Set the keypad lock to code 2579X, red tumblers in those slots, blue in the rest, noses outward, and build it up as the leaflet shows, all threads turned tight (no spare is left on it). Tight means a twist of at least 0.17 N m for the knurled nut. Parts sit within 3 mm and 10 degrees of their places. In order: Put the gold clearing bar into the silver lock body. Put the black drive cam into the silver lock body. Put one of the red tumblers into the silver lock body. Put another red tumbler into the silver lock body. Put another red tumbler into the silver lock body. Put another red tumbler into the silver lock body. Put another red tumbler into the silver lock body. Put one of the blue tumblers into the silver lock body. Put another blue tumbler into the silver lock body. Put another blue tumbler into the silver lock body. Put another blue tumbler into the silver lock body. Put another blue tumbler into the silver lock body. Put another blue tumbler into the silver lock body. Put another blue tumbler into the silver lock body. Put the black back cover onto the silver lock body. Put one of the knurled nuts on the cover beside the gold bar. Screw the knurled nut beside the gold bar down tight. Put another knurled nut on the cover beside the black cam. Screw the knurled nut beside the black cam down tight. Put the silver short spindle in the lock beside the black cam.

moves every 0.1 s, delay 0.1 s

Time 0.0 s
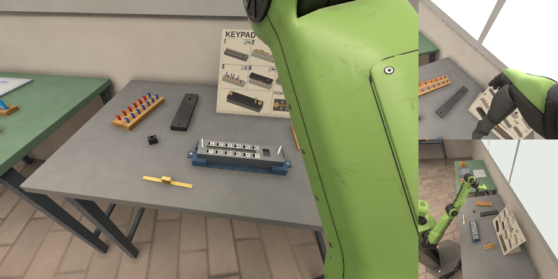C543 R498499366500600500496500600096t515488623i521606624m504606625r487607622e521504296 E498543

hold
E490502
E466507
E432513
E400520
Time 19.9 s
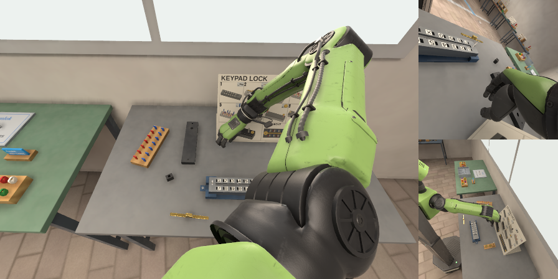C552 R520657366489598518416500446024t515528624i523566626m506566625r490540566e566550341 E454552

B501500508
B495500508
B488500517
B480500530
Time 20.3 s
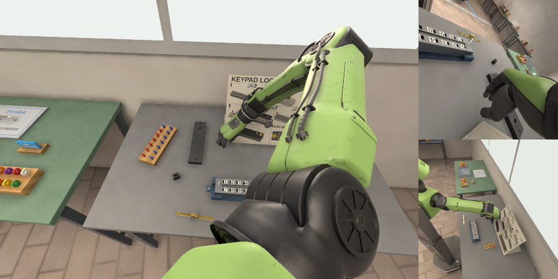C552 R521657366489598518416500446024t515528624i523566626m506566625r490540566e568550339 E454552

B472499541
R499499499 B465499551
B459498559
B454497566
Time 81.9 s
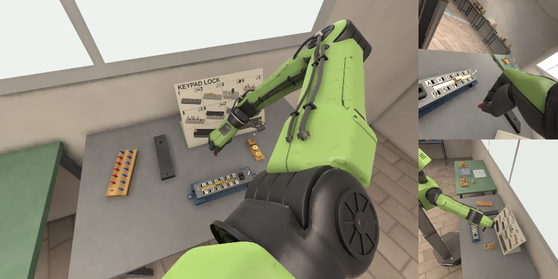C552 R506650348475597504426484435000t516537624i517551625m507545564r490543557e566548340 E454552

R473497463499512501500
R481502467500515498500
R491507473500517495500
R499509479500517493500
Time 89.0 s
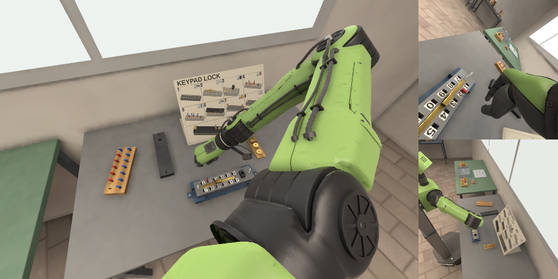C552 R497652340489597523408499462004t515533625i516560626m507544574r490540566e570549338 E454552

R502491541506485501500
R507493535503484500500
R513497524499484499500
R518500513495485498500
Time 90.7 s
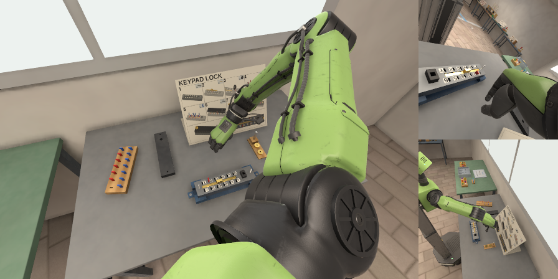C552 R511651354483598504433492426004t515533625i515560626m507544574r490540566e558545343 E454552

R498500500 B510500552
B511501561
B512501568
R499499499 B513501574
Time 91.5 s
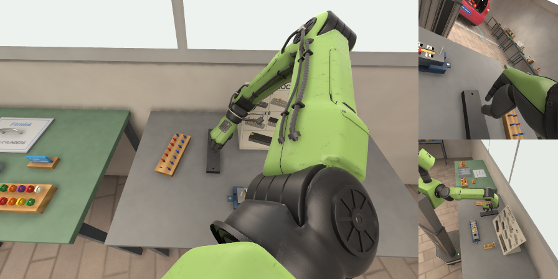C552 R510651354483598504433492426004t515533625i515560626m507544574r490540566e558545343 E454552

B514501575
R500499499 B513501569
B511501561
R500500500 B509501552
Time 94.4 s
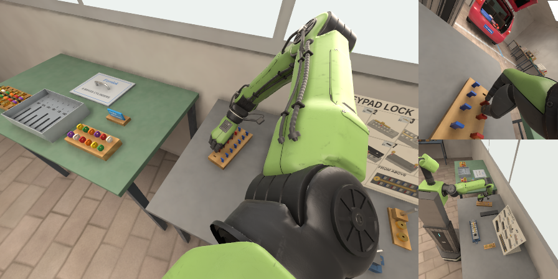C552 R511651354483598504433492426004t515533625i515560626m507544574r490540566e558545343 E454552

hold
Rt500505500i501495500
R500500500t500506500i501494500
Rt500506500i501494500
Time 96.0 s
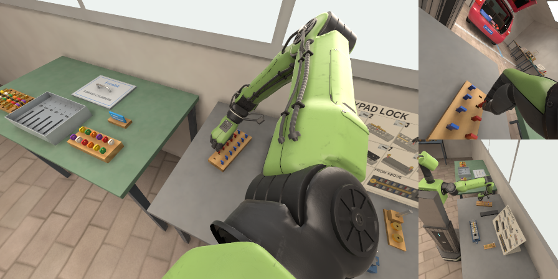C552 R511651354483598504433492426000t515540625i516554626m507544567r490541559e558545343 E454552

R501473499e500477500
R501475499r500501499e500477500
R501475498e500477500
R501479498e500478500
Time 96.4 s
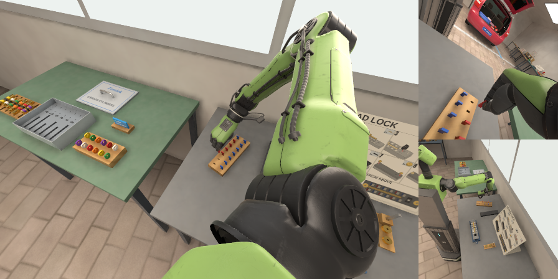C552 R511650354483598503433491426000t515540625i516554626m507544565r490542558e558546343 E454552

R501485498e500482500
hold
hold
R499501501
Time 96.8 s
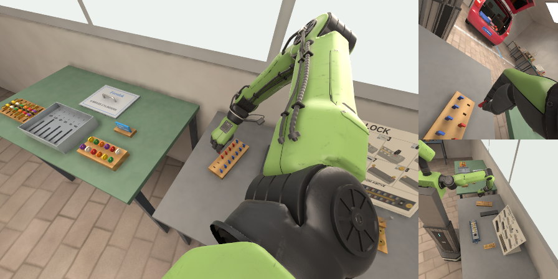C552 R512652354483598504433492426000t515540625i516554626m507544565r490542558e559545343 E454552

hold
hold
B499500498
B492500490
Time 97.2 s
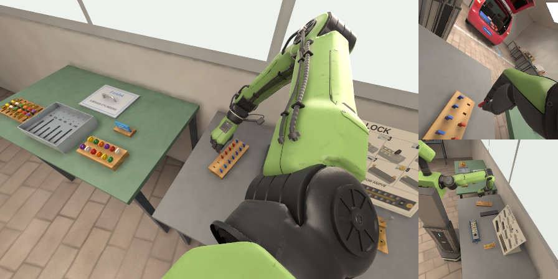C552 R511652354483598504433492426000t515540625i516554626m507544565r490542558e558545343 E454552

B480500476
R503499499 B467501461
B456502446
B447503436
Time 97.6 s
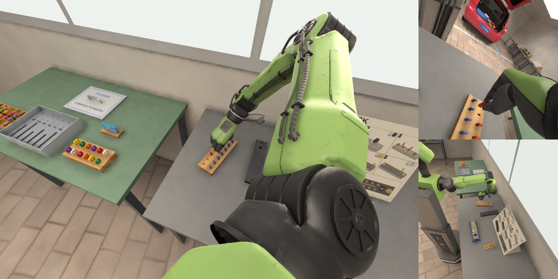C552 R512652354484599504433492426000t515540625i516554626m507544565r490542558e555545345 E454552

R502499498 B441504430
R500500499500501500500 B438504426
B437505425
B439504428
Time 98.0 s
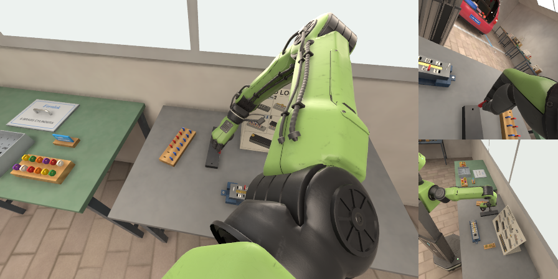C552 R512652354483598504432492427000t515540625i516554626m507544565r490542558e553545346 E454552

B444504434
Rt502508497 B452503443
B461502454
R496500501 B472502469
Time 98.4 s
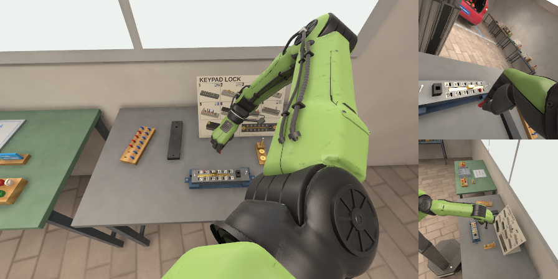C552 R511652354483598504432491427000t515540624i516554626m507544565r490542558e554546346 E454552

B485501483
R496501502500499499500
R496501502
hold
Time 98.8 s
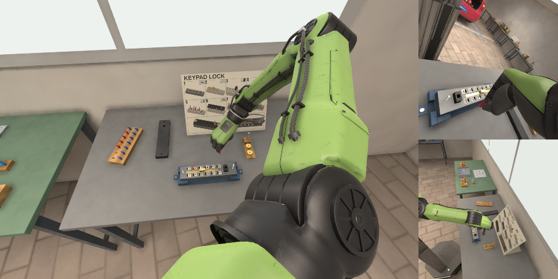C552 R511651354483598505433492426000t515540624i516554626m507544565r490542558e558545343 E454552

hold
hold
R497497504503502501500 B500500500
R490496512506505501500
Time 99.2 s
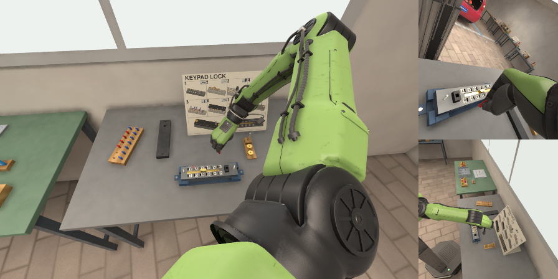C552 R511651354483599505433492426000t515540624i516554626m507544565r490542558e558545344 E454552

R485494518508509502500
R483492520510512503500
R485492518510514504500
R487493514508515503500
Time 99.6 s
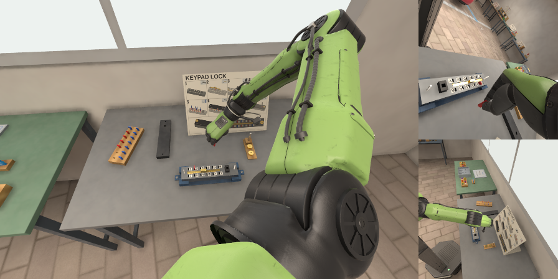C552 R505649362482596519423499436000t515540624i516554626m507544565r490542558e561544342 E454552

R490497509506516503500
R492501503503517503500
R495506494500517503500
R498509487497517502500
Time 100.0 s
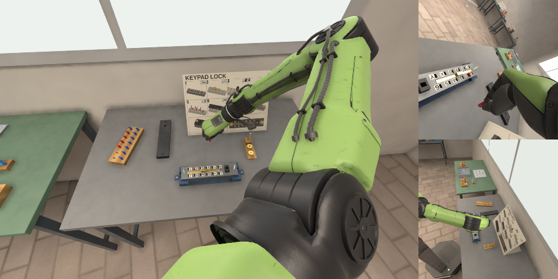C552 R502648365484594529412499453000t515540624i516554626m507544565r490542558e567546339 E454552

R501512481495517502500
R503514476493516502500
R505516471491515501500
R506516469490514501500
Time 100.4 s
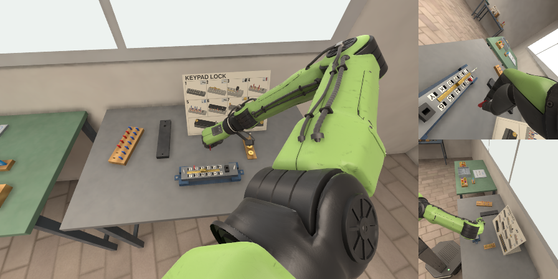C552 R502653357488596525402494479000t515540624i516554626m507544565r490542558e574552336 E454552

R505513473491511500500
R504509479493507500500
R502505489496504500500
R500502496
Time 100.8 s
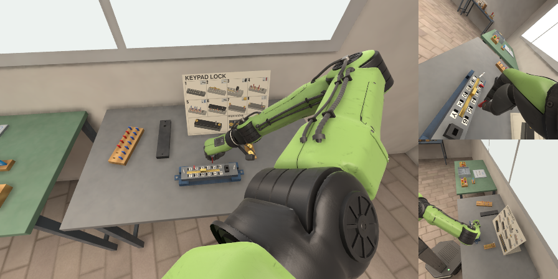C552 R505658346491598515401492494000t515540624i516554626m507544565r490542558e579558332 E454552

hold
hold
R500500499
R500500497500501501500
hold
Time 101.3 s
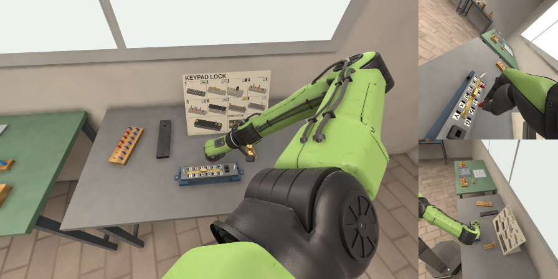C552 R505659345491598515400492495000t515540624i516554626m507544565r490542558e580558332 E454552

hold
R499500500
hold
hold
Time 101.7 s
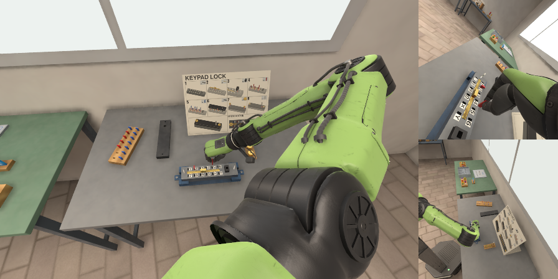C552 R505659345490598515401491496000t515540624i516554626m507544565r490542558e581559331 E454552

hold
R500502500
R500508500e500508500
R500514500e500514500
R500515500e500515500
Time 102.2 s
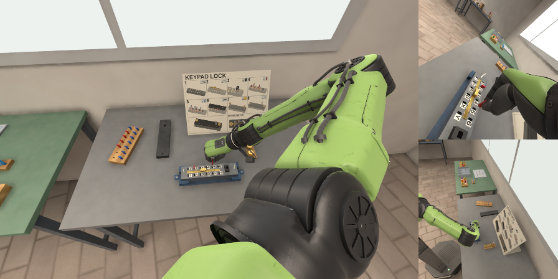C552 R505659345490598515401491496000t515540624i516554626m507544565r490542558e581559331 E454552

R500510500e500510500
hold
hold
hold
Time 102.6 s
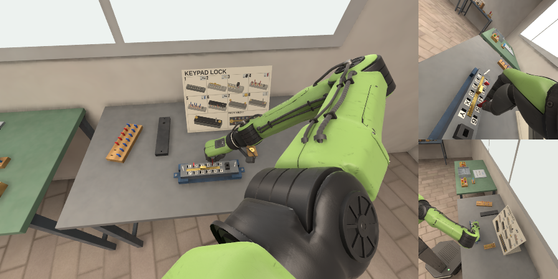C552 R505659345490598515401491496000t515540624i516554626m507544565r490542558e581559331 E454552

hold
R500500499500500501500
hold
hold
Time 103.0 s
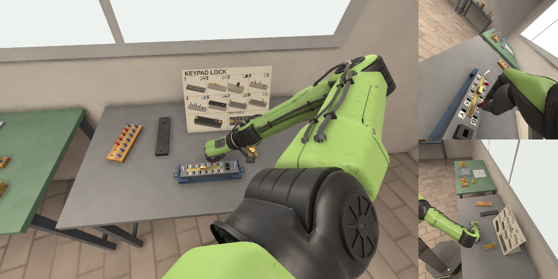C552 R505659345490598515401490496000t515540624i516554626m507544565r490542558e581560331 E454552

hold
R500501500
R500503500
R500505500
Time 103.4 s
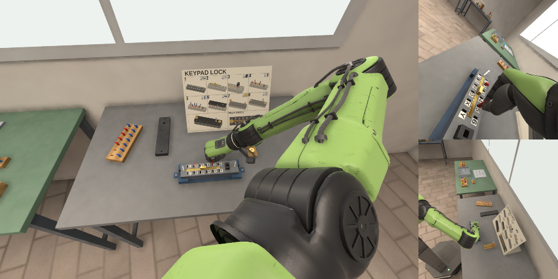C552 R505659345489598515401490496000t515540624i516554626m507544565r490542558e582560331 E454552

hold
hold
hold
hold
R500504500e500504500
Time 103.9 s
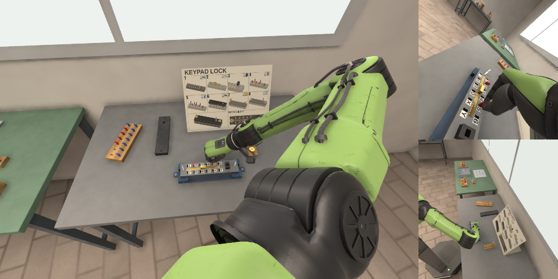C552 R505659345490598515401490496000t515540624i516554626m507544565r490542558e582560331 E454552

R500509500e500509500
R500511500e500511500
R499506500
hold
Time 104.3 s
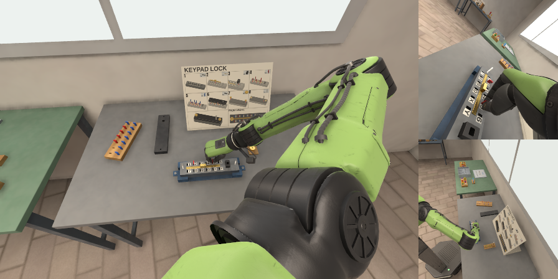C552 R504659345489598515401490496000t515540624i516554626m507544565r490542558e581560330 E454552

hold
hold
Rt500504499i500496499
Rt499500500i500501500
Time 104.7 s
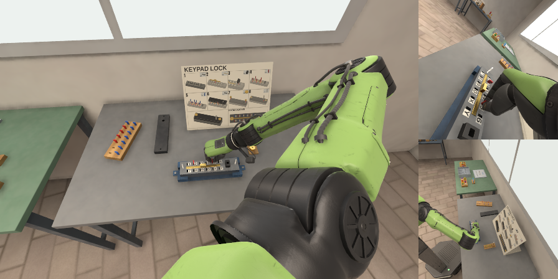C552 R504659345490598515401490496000t515540624i516554626m507544565r490542558e581560331 E454552

Rt500498500i500501500
Rt500497500i500502500
Rt500495500i499503500
Ri499503499
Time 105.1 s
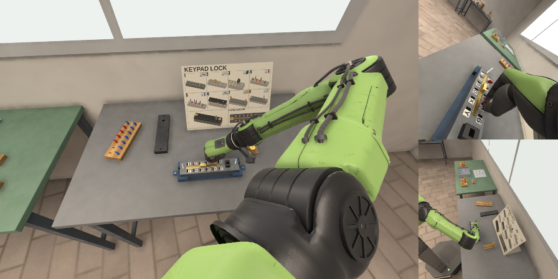C552 R504659345490598515401490496000t515539624i516556626m507544565r490542558e581560331 E454552

Rt500495501
Rt501495501i500502500
Rt501495501
Rt501494501
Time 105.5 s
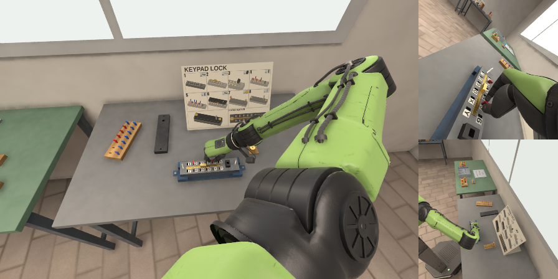C552 R504659345490598515401490496000t514536624i516559625m507544565r490542558e581560331 E454552

hold
hold
R501499500t501495501
R501493500e501493499
R501485500e501486499
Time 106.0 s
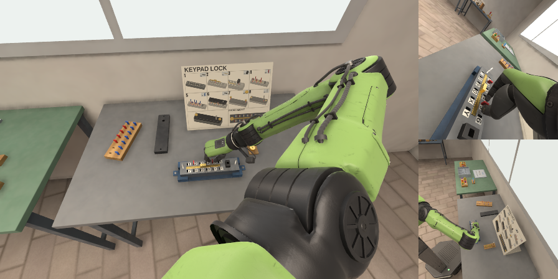C552 R505659345490598515401490496005t515532624i516560626m507544565r490542558e581560331 E454552

R500477500t500502500m500499503r500499503e500479500
R500472499m500499505r500499505e498475502
R500470499m500500504r500498506e497473503
R501471499m500500502r500499505e498475502
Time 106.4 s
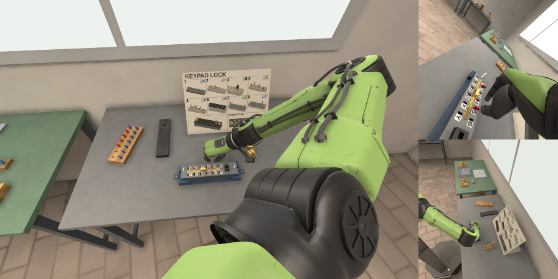C552 R504658345490598515401490496004t516533624i516560626m507543568r490541561e581561331 E454552

R503473500m500500502e500477500
R503474499r500500502e500478500
R503474499m499500502e500478500
R503475499m499500502e501478499
